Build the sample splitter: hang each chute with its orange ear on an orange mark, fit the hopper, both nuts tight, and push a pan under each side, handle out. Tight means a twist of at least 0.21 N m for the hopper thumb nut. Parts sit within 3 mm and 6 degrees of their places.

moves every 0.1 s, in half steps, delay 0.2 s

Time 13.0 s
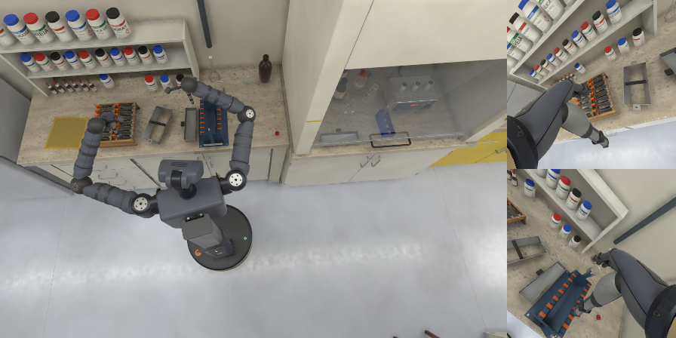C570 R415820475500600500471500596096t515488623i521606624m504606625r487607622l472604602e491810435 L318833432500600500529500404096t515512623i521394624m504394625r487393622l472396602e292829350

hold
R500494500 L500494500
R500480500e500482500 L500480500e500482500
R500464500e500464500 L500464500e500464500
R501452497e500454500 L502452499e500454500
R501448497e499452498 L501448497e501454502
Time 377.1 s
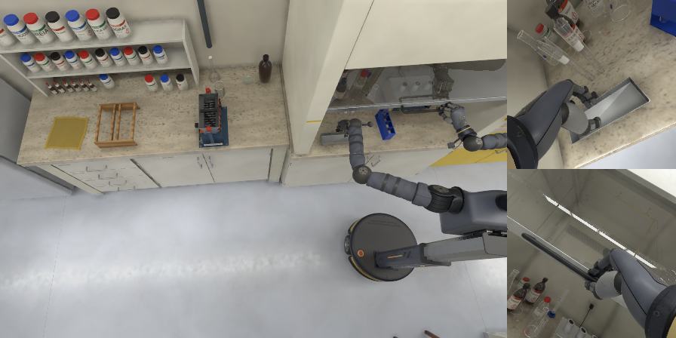C570 R731806440466553578480415549000t514539623i520552626m504547621r488547622l472549609e833809396 L642901457502598479507479402026t515474624i524433626m506433625r490460566l478461560e635836364

hold
hold
hold
Rt502528486i499478489
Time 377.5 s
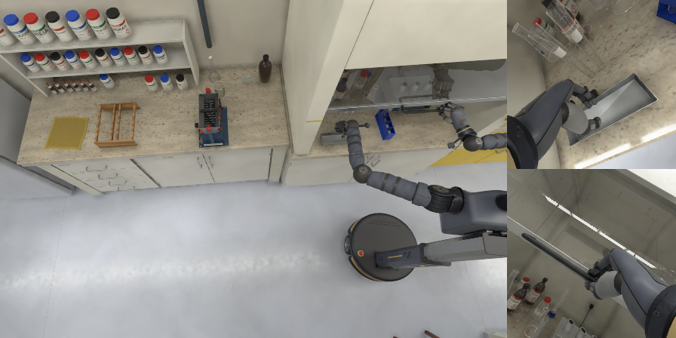C570 R731806440466553578480415549000t514539623i520552626m504547621r488547622l472549609e833810396 L640905458502598479507479402026t515474624i524433626m506433625r490460566l478461560e637838365

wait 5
L497498497
L496498495
hold
hold
L499504498
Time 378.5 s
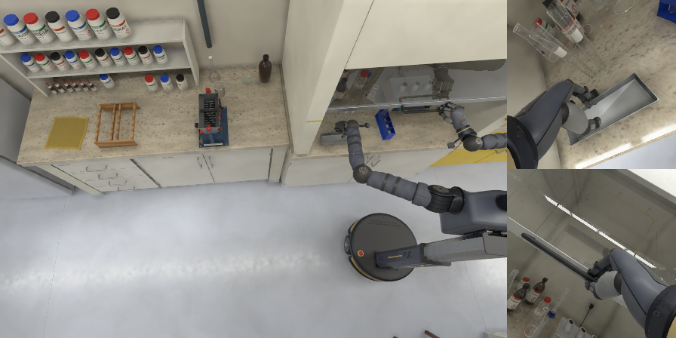C570 R731806440466553578480415549000t514539623i521552626m504547621r488547622l472549609e833810396 L640905458501598479508479402026t515474624i524433626m506433625r490460566l478461560e637838365

L500512496
L500524496
L500534496
L498538496
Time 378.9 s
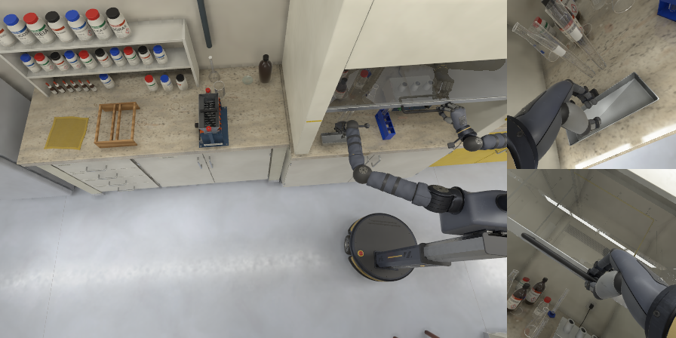C570 R731806440466553578480415549000t514539623i521552626m504547621r488547622l472549609e833810396 L640906458502598479508479402026t515474624i524433626m506433625r490460566l478461560e637839365

L498536495
L499528489
L501530482m500496502
L500530471
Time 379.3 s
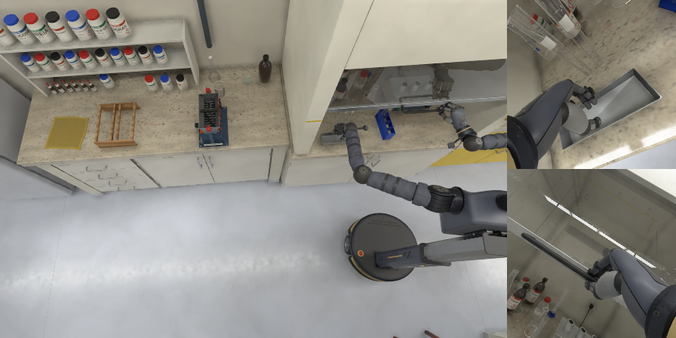C570 R731806440466553578480415549000t514539623i521552626m504547621r488547622l472549609e833809396 L640912458502598480508480402025t515474624i524433626m506435624r490460566l478461560e638841366

L501530460m500496503
L501530453m501498502
L500510462m501496502
L500508461t500509502
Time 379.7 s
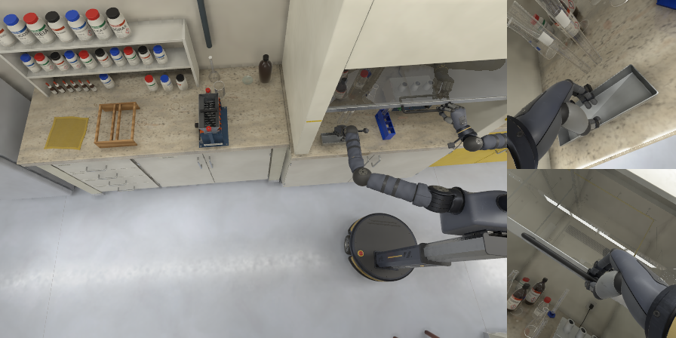C570 R731806440466553578480415549000t514540623i521553626m504547621r488547622l472549609e832810397 L640913456501598482508482402025t515473624i524433626m506434624r490460566l478461560e636841362

L501506464t500510503m500496501
L501498478t500512503
L499490494t500513503
L497474508t500513502
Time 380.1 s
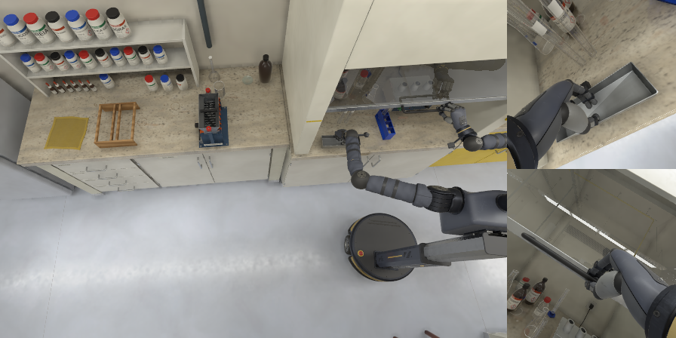C570 R731806440466553578480415549000t514540623i521552626m504547621r488547622l472549609e833810396 L641915448501598481508481402019t515467623i524433626m507434626r490460566l478461560e633838358

L496462520t499512502
L495462533t499506500m500496500
L497468546t500496499m500501499
L497474546t500494499m500502499
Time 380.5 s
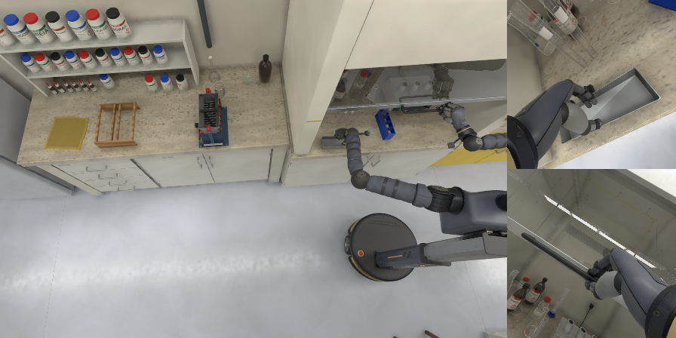C570 R731806440466553578480415549000t514540623i521552626m504547621r488547622l472549609e833810396 L640910449501598480508479402033t515479626i524433626m507431626r490460566l478461560e633837358

L497480537t500494499m500503499
L496486524
L497492512
L498496505
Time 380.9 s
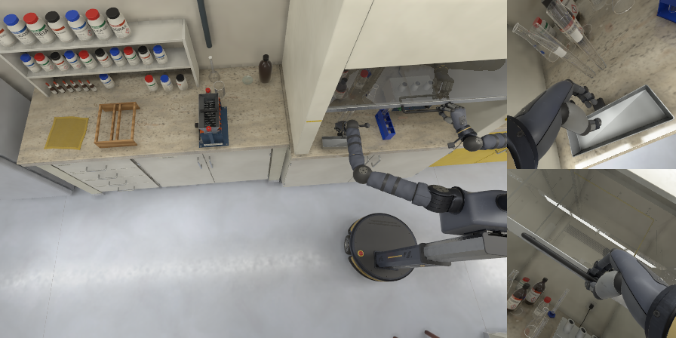C570 R731806440466553578480415549000t514540623i521552626m504547621r488547622l472549609e833809396 L640905459502598479508479403028t515475625i524433626m507432625r490460566l478461560e638839366

hold
hold
hold
hold
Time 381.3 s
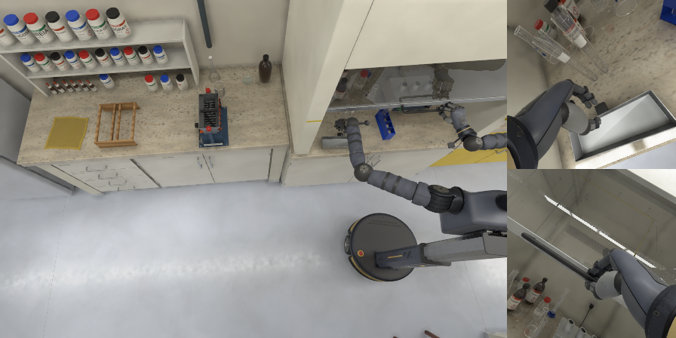C570 R731806440466553578480415549000t514540623i521552626m504547621r488547622l472549609e833809396 L640904461502598479508479402026t515474624i524433626m507433625r490460566l478461560e639840368

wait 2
Rt503527487i498477489 L503492501500506500500t500509500i500491500m500491500
L504488505500510500500t500510500i500490500m500490500
L504496505499508498500
L502508499499504498500
L499508498
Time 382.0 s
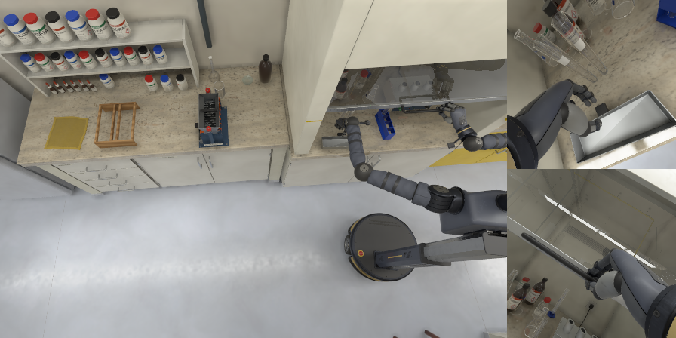C570 R731806440466553578480415549000t514539623i521552626m504547621r488547622l472549609e833809396 L640903462501598479504479402040t515480624i524426626m507426625r490460566l478461560e639839369

hold
hold
hold
hold
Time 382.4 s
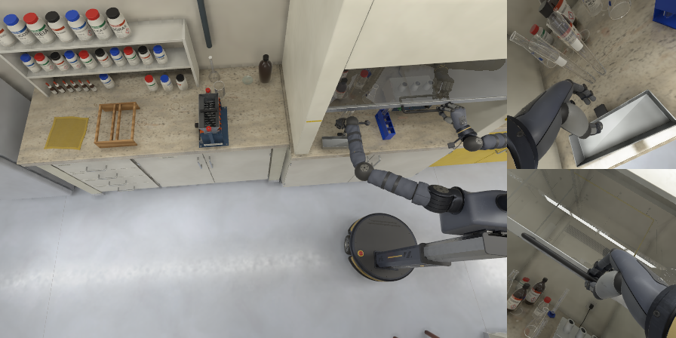C570 R731806440466553578480415549000t514539623i521552626m504547621r488547622l472549609e833809396 L641904462501598479502479402046t515484624i524423626m507423625r490460566l479461560e640840370

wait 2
L499506498t500494500i500505500m500505500
L499514498
L499526498t500495500i500506500m500505500
L497532497501500502500t500496500i500506500m500505500
L499536498t500496500i500506500m500505500
L499534498t500496500i500506500m500505500
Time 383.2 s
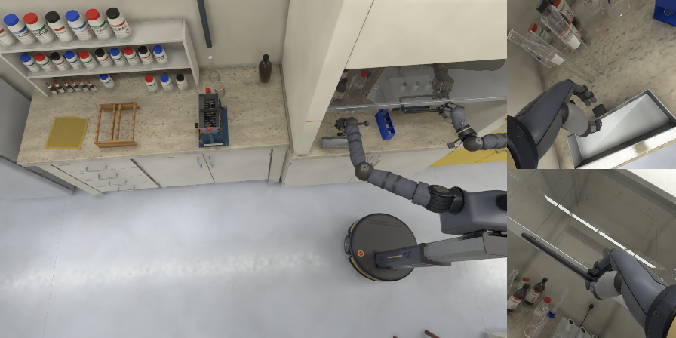C570 R731806440466553578480415549000t514539623i521552626m504547621r488547622l472549609e833809396 L641907462501598479502479402035t515478624i524428626m507428625r490460566l478461560e641841370

L499526498502500499500t500496500i500501500m500505500
L498518496t500496500m500505500
L498512496t501495499i500504499m500501500
Lt501486496i499509498m499504498r500500498l500500498
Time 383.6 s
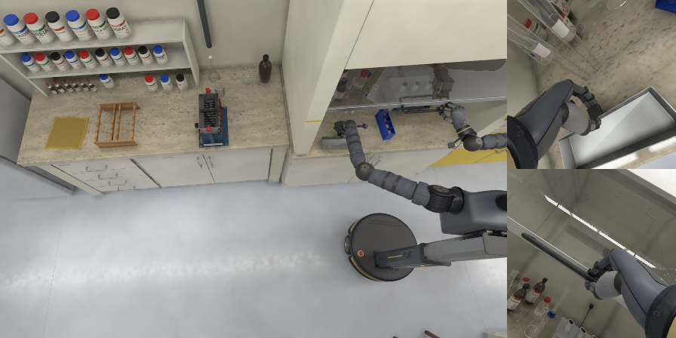C570 R731806440466553578480415549000t515539623i521552626m504547621r488547622l472549609e833809396 L641913462500598479502479402027t515475624i524434626m507433625r490460566l478461560e643844371

Lt502477493i498512497m499509496r500500497l501500497
Lt502475492i498512497m499510496r500500497
Lt503475492i498513496m500510496r500500497l501499497
Lr500500497
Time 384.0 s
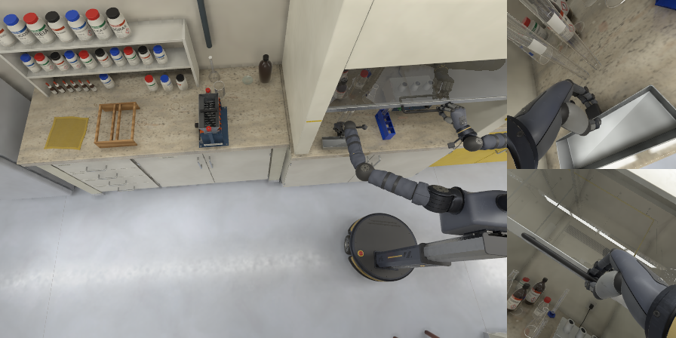C570 R731806440466553578480415549000t514539623i521552626m504547621r488547622l472549609e833810396 L641915462501598480502480402025t515475624i524435626m506435625r490460564l479461558e643845371

Lr500500497l500500498
Lr500500497l500500498
L499496498
L499488498m499511496r500499497l500499498
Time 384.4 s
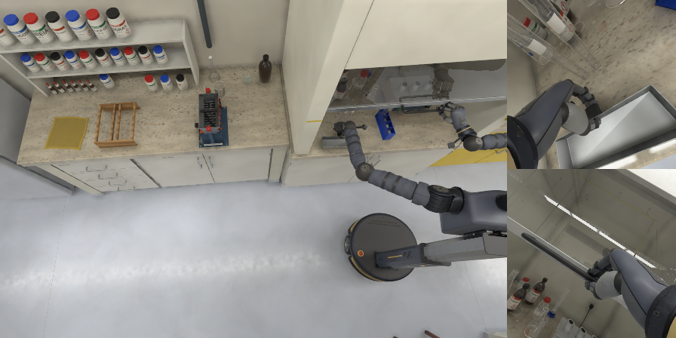C570 R731806440466553578480415549000t514539623i521552626m504547621r488547622l472549609e833809396 L641915462501598480502480402024t515474624i523435626m507435625r490460561l479460555e643845371

L500476496
L510464482500504500500
L525460462500510500500r500499499l500499499
L541466435500518500500
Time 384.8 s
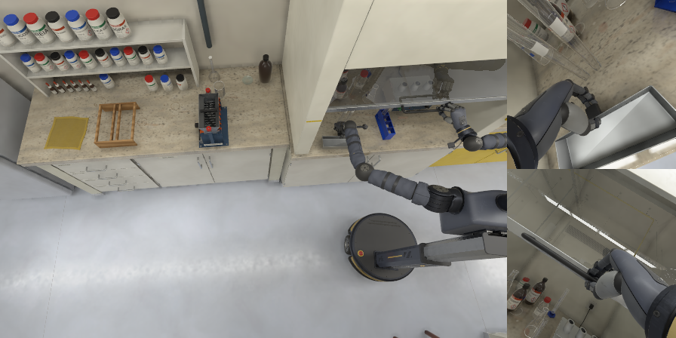C570 R731806440466553578480415549000t514539623i521552626m504547621r488547622l472549609e833809396 L641913462500598480502480402024t515474624i523435626m506435625r490459557l478459552e642844370

L557474412500524500500
L569478400499526498500r499499499l500500499
Rt503527488i498476488 L575478395499528498500
L576478393497528499500
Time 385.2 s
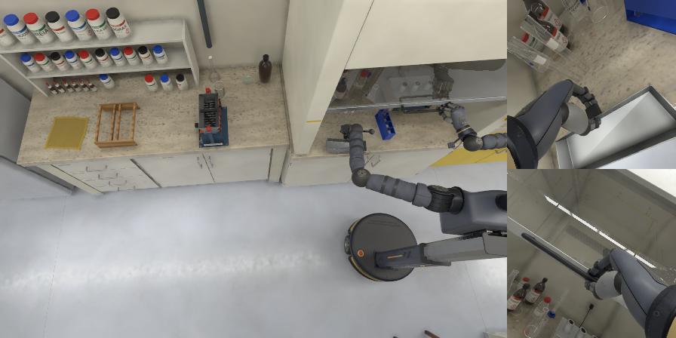C570 R731806440466553578480415549000t514539623i521552626m504547621r488547622l472549609e833809396 L647907453498598480493480402024t515474624i523435626m506435625r490458557l478458551e634838359

L575478391497530499500
L575478391497530499500
L575478391499528498500
L574478393499528498500
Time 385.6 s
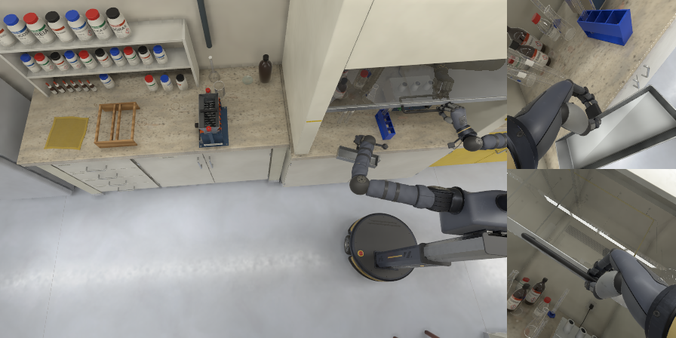C570 R731806440466553578480415549000t514539623i521552626m504547621r488547622l472549609e833809396 L665902428493598481470480407024t515474624i523435626m506435625r490458556l478458551e627826346

L570480398497528499500
L560484411497524499500
L549486429499520498500
L533488452499514498500
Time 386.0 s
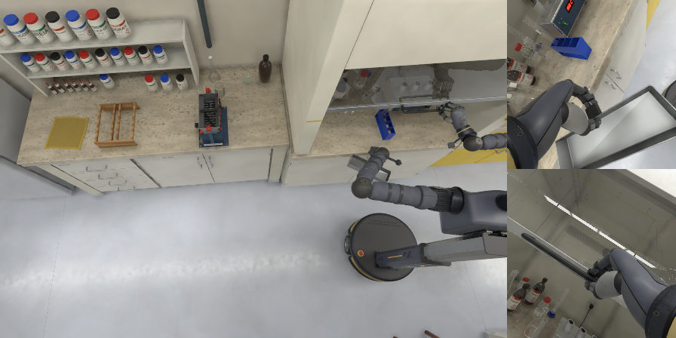C570 R731806440466553578480415549000t514539623i521552626m504547621r488547622l472549609e833809396 L681898406489598483452480415024t515474624i523435626m506435625r490458556l478458551e624814339

L519492469498508501500
L508496483
Lt502476492m500510496r500499500
L499498498499500498500
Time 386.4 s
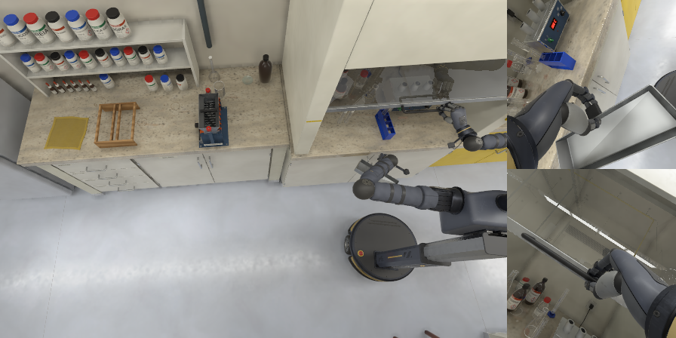C570 R731806440466553578480415549000t514539623i521552626m504547621r488547622l472549609e833809396 L689896396488598484443480420024t515474624i523435626m506435625r490458556l478458551e624811337

hold
hold
hold
R496504495
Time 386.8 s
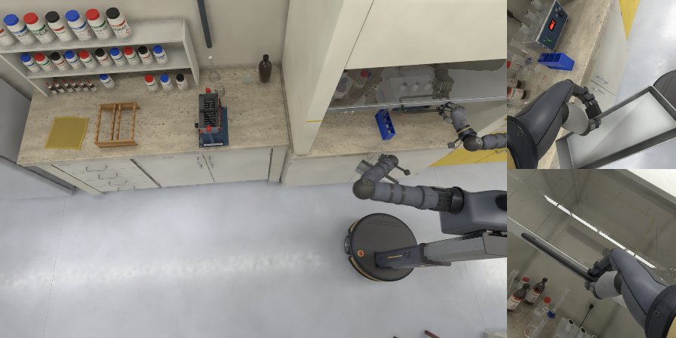C570 R731806440466553578480415549000t514539623i521552626m504547621r488547622l472549609e833809396 L690896395488598483442480421024t515474624i523435626m507435625r490457556l478458551e624811337

R493512494
R493526494
R494546496e498522501
R494568496498498496500t503523489i498473486e501530502
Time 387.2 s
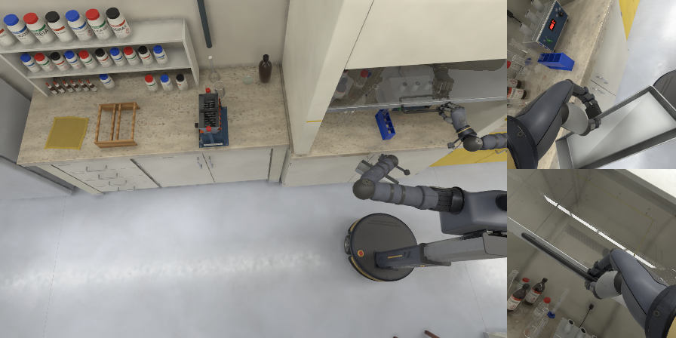C570 R731806440466552578480415549000t515540623i521553626m504547621r488547622l472549609e833810396 L690896395488598483442480421024t515474624i523435626m507435625r490457556l478458551e624811337

R494584496e502544499
R494596496e499556498
R494606496e498560496
R496614495e499562494
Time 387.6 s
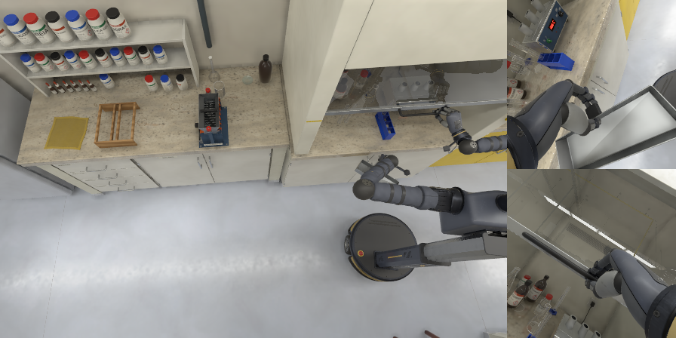C570 R731816440466552578480415548000t515542623i521554626m504548622r488547622l472549609e833816396 L690896395488598484442480421024t515474624i523435626m507435625r490457556l478458551e624811337

R496616495e500564491
R497616497e495564489
R497616497e494562487
R496616495e493560485
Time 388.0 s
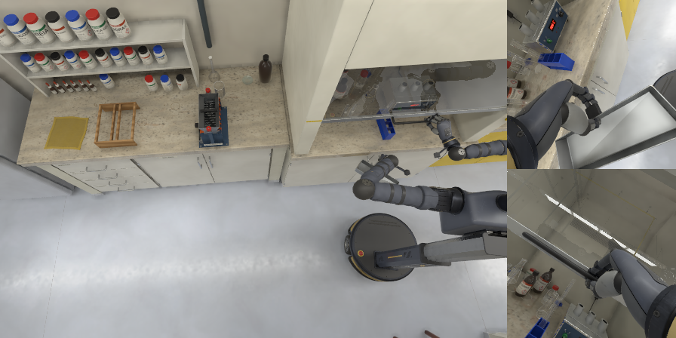C570 R731836440466552578480415548000t515542623i520554626m504548622r488547622l472549609e833828395 L690896395488598484442480421024t515474624i523435626m507435625r490457556l478458551e624811337

R496616495t502521490e491558484
R497618497e490558483
R498616496e486558480
R498616495e484554479
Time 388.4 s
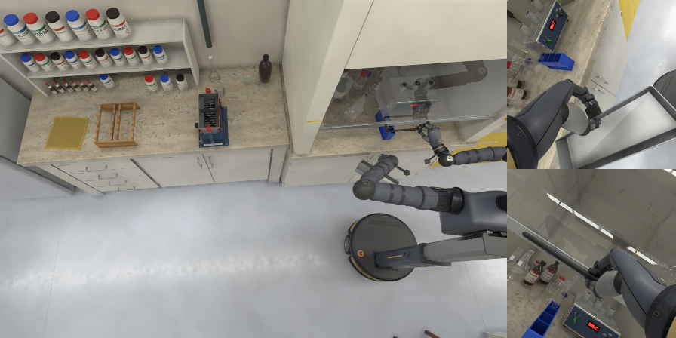C570 R731857440466552579480415548000t515542622i520554626m504548622r488547622l472549609e832840393 L690896395488598484442480421024t515474624i523435626m507435625r490457556l478458551e624811337

R498616495e481552478
R498614496e479550479
R498606496e478548477
R499592494e479542479
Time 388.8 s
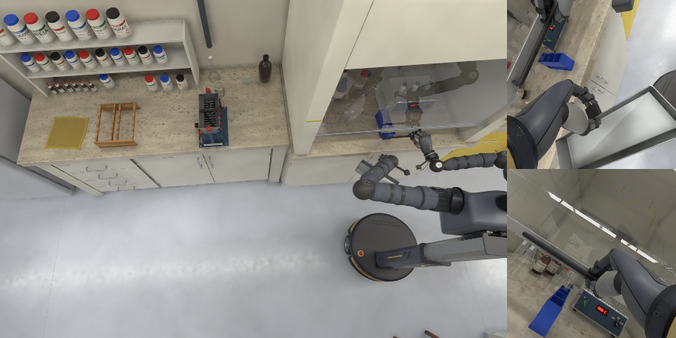C570 R731878440466552579481414548000t515543622i520553626m504548622r488547622l472549609e829850389 L690896395488598484442480421024t515474624i523435626m507435625r490457556l478458551e624811337

R499580494e481534482
R500566496e483526486
R499552494
R499542494
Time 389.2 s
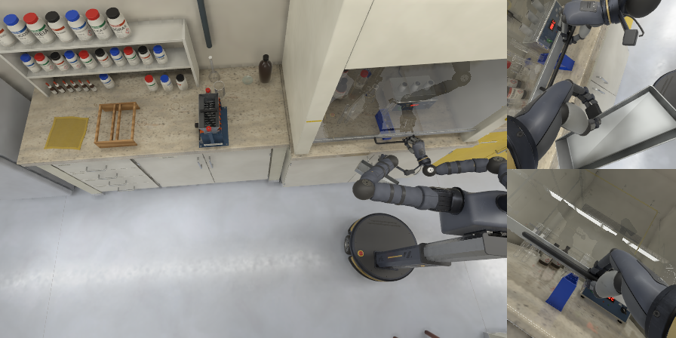C570 R731895440466552579480415548000t515542622i520553626m504548622r488547622l472549609e825858385 L690896395488598484442480421024t515474624i523435626m507435625r490457556l478458551e624811337

R499542494 L499500498
R499542494
R499540494
R499534494
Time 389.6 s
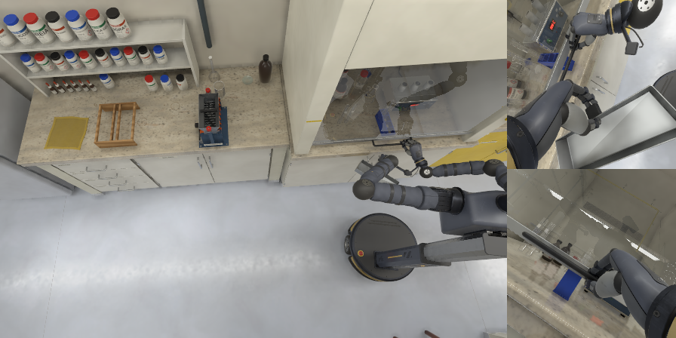C570 R731903440466552578480415548000t515542622i520553626m504548622r488547622l472549609e823862383 L690896395488598484442480421024t515474624i523435626m507435625r490457556l478458551e624811337

R500528496
hold
R499518494
Rt501520491i498473486
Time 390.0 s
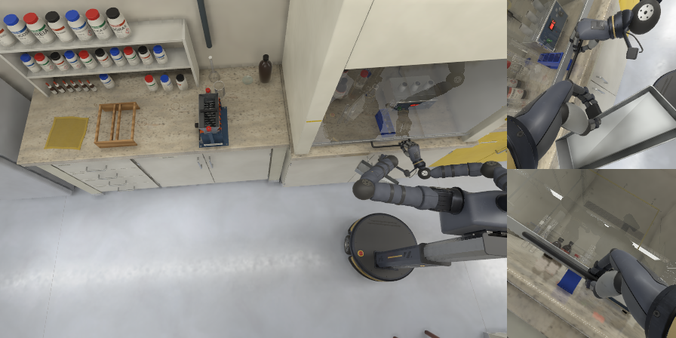C570 R731907440466552578480415548000t515543622i520553626m504548622r488547622l472549609e822864381 L689896395488598484442480421024t515474624i523435626m507435625r490457556l478458551e624810337

hold
R500520496t501515493i499479490m500499499
R498512496t500505498i499493497m500499500
R498502496t500499500i500501500m500501500r500501500l500501500
R499500498t500498500i500502500m500502500r500503500l500503500
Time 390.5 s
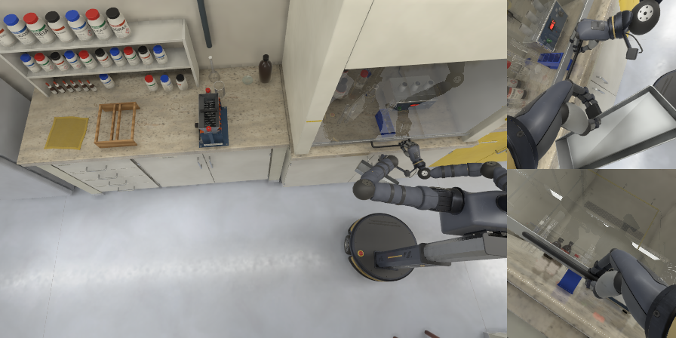C570 R731907440466552578481415548000t515543622i521553626m504548622r488547622l472549609e821864381 L690896395488598484442480421024t515474624i523435626m507435625r490457556l478458551e624810337

R501502497t500498500i500503500m500504500r500504500l500504500e500494504
R504500494t500497500i500504500m500505501r500505500l500505500
R506496489t500486501i500513499m500514502r500515500l499517500
R511490482t500478502i501519500m500522503r500526501l499521501
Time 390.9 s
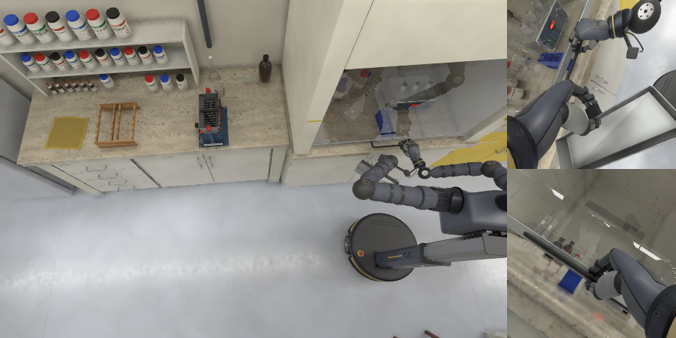C570 R730907440466553578479415549000t515539623i520557626m504551622r488551622l472552609e822863382 L689896395488598483442480421024t515474624i523435626m507435625r490457556l478458551e624810337

R513484474t500481501i501518500m500518502r500519500l500522500
R515478467m500514501r500510499l501513500
R517474461t500495500r500506499l501507499
R516476464e525492502
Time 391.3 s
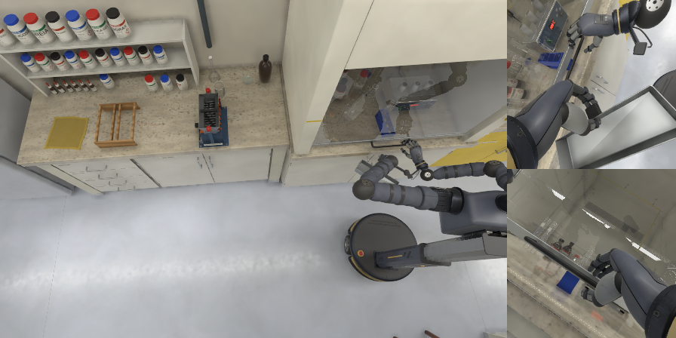C570 R732904435466553578479415549041t515519624i521576626m504573625r488574622l472576610e825863382 L689896395488598484442480421024t515474624i523435626m507435625r490457556l478458551e624810337

R514480469e519492502
R511488480
R506492489
R502496495
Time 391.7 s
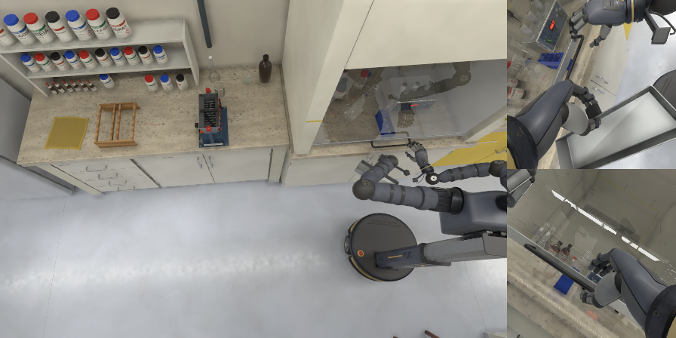C570 R736899428467553578479415549048t514515624i521579626m504578625r488579622l472580609e830861382 L689896395488598484442480421024t515474624i523435626m507435625r490457556l478458551e624810337

hold
hold
R506494495497502499500
R514484492492504497500
R527468488487508495500
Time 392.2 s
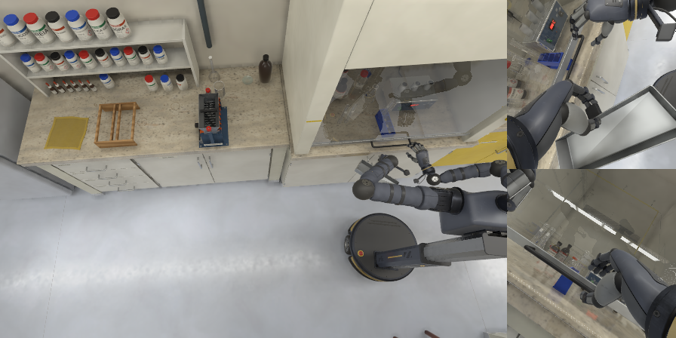C570 R736899427467553578479415549048t514515624i521579626m504578625r488579622l472581609e832861382 L689896395488598484442480421024t515474624i523435626m507435625r490457556l478458551e624810337

R540456482479510492500e539472509
R555440475472516491500e547462511 L502498499
R565426470466518489500e549456511
R573418467462520489500e548454509
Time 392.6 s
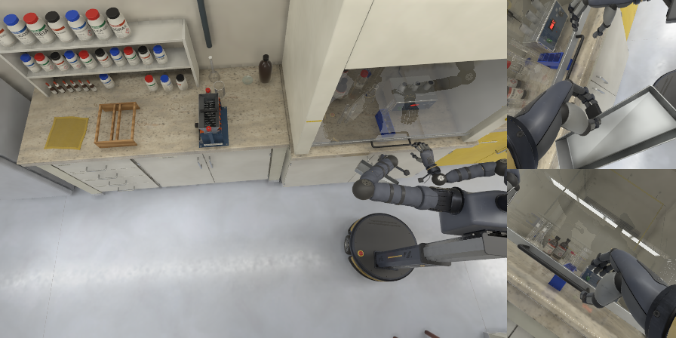C570 R742893424473562574479421558048t514515624i521579626m504578625r488579622l472581609e837858383 L689896395488598484442480421024t515474624i523435626m507435625r490457556l478458551e624810337

R576416465458522491500e543452507
R576416465456522491500e536452508
R577416467456522491500e532452507
R580416468457522493500e528454505
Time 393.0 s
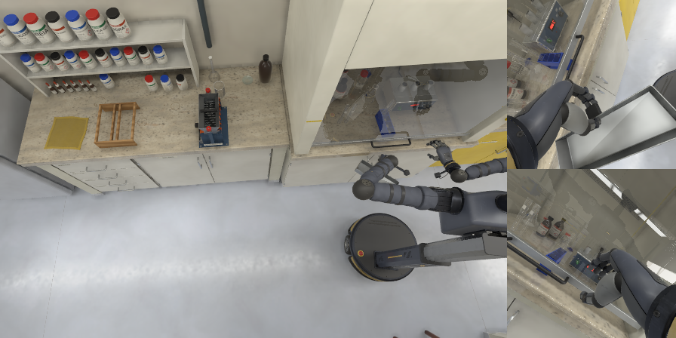C570 R755879418486579560482439577048t514515624i521579626m504578625r488579622l472581609e847848385 L689896395488598484442480421024t515474624i523435626m507435625r490457556l478458551e624811337

R580418468456522496500e532450503
R578420469457522498500e533424505
R573424471460520499500e547400501
R563434475465518501500e546396490
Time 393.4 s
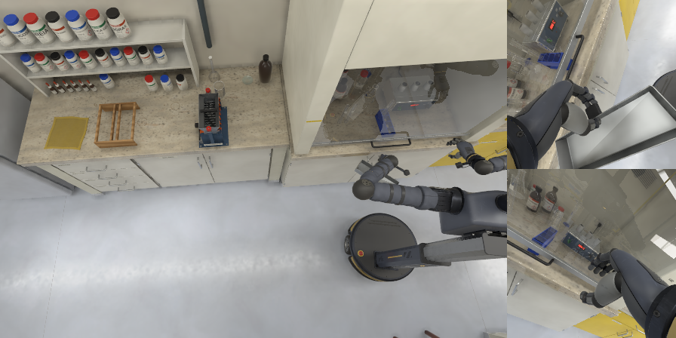C570 R774860409498595530495470595048t514515624i521579626m504578625r488579622l472581609e855838385 L689896395488598484442480421024t515474624i523435626m507435625r490457556l478458551e624811337

R550448479472516502500e541414484
R534464487481512502500e530438484
R521478493489506501500e519464489
R510490498494502501500e509482491
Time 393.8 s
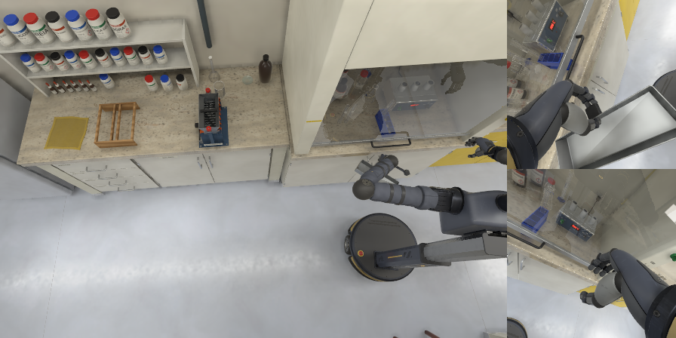C570 R788847402500600505507495600048t514515624i521579626m504578625r488579622l472581609e864819384 L689896395488598484442480421024t515474624i523435626m507435625r490457556l478458551e624810337

R503496501
hold
hold
hold
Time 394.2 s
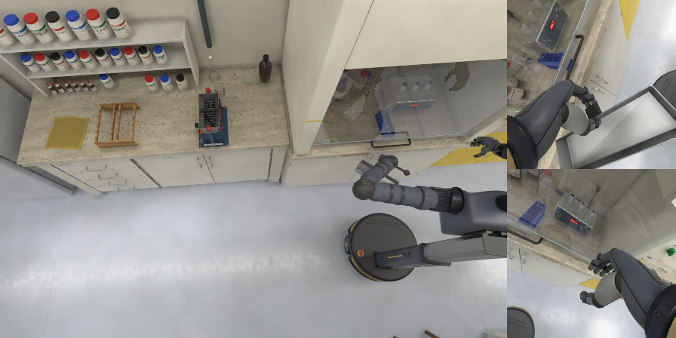C570 R791844401500600500510501599048t514515624i521579626m504578625r488579622l472581609e867813382 L689896395488598484442480421024t515474624i523435626m507435625r490457556l478458551e624811337

hold
hold
R501502502
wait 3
B496500500
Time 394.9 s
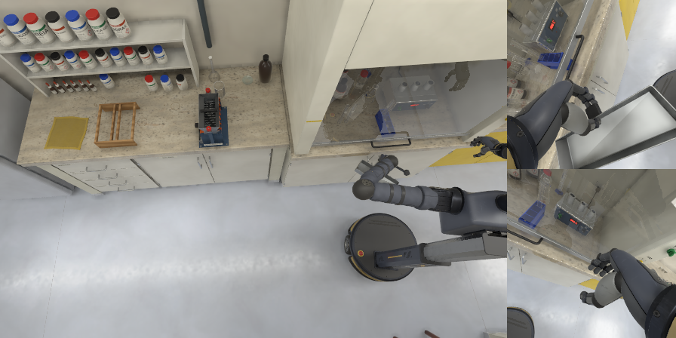C570 R791844402500600500510500600048t514515624i521579626m504578625r488579622l472581609e867814382 L689896395488598484442480421024t515474624i523435626m507435625r490457556l478458551e624811337

B485500500
B469500500
B455500500
B447500500
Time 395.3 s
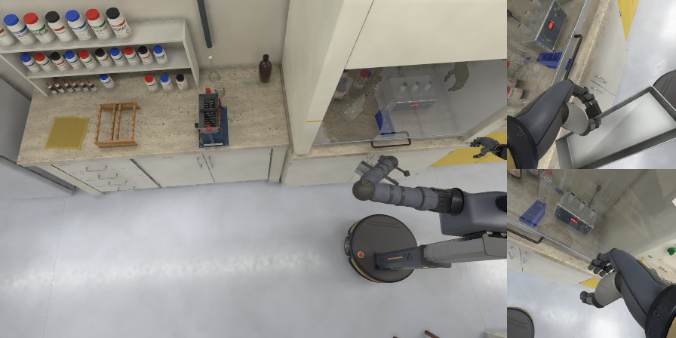C570 R791844401500600499510501599048t514515624i521579626m504578625r488579622l472581609e867814379 L689896393488598483442479421024t515474624i523435626m507435625r490457556l478458551e624811335

B445500500
B448500500
B457500500
B470500500
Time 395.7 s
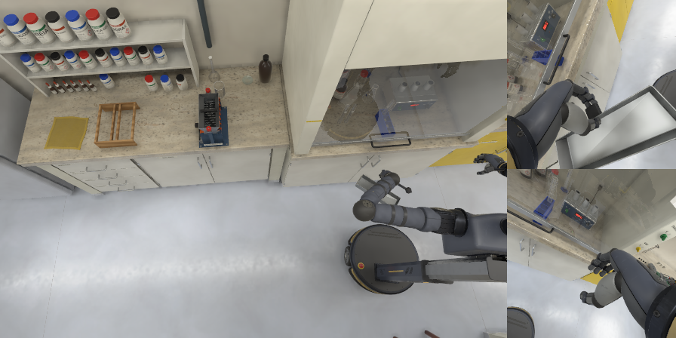C570 R788843374500600500510500599048t514515624i521579626m504578625r488579622l472581609e865814358 L687895368488598484442480421024t515474624i523435626m507435625r490457556l478458551e622811314

B486500501
B497500503
B502500509
B501500516
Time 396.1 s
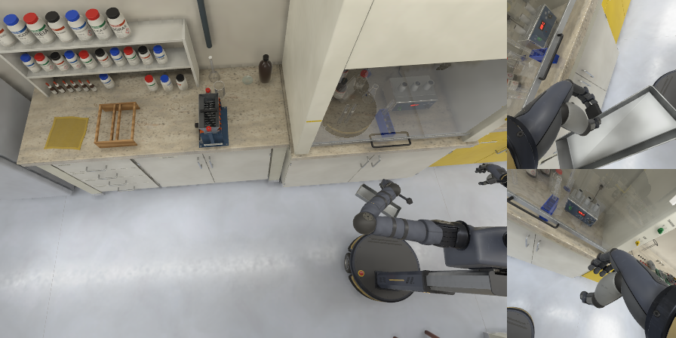C570 R787844364500600500510500599048t514515624i521579626m504578625r488579622l472581609e863814345 L685896357488598484442480421024t515474624i523435626m507435625r490457556l478458551e620811301

B500500524
B500500531
B500500538
L499498498 B500500545
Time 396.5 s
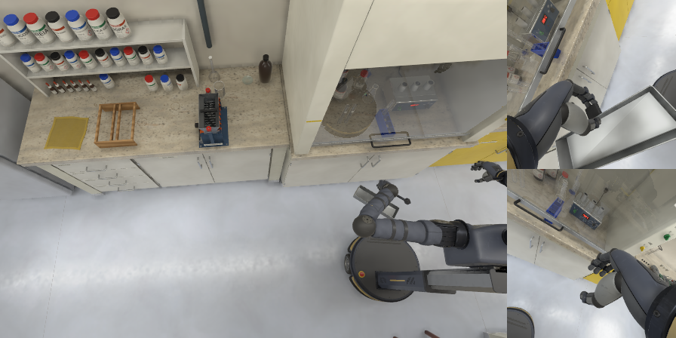C570 R782844367500600499505501600048t514515624i521579626m504578625r488579622l472581609e860814350 L681896355489598483447480418024t515474624i523435626m507435625r490457556l478458551e619811295

L498500501 B500500551
R499500503 B500500556
B500500561
B500500566
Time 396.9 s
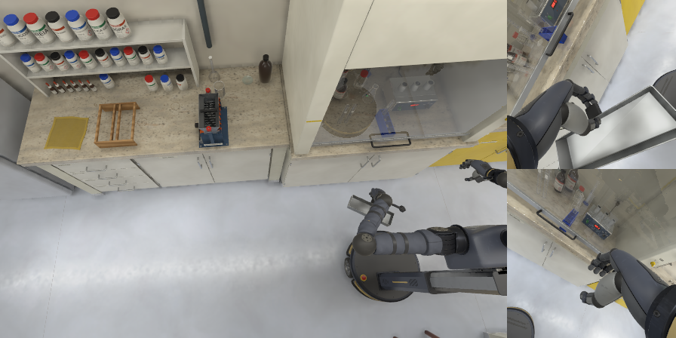C570 R770844369500600500493500600048t514515624i521579626m504578625r488579622l472581609e848814362 L671896345491598482457480412024t515474624i523435626m507435625r490457556l478458551e616810277

B500500571
B500500575
R500500500 B500500579
B500500581
